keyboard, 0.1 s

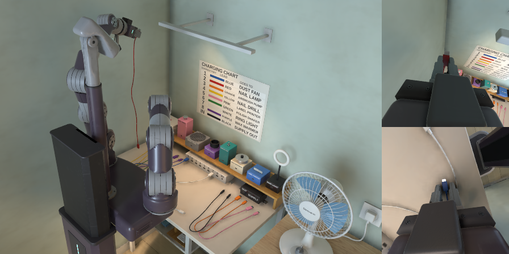R -74 1139 1300, 13 97 -22, -86 0 -51, 22. L -227 480 1617, 39 42 82, 87 10 -47, 15. Base. Camera 1154, 2 51 86, 100 -4 0

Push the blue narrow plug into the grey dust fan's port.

R> x22 L> x15
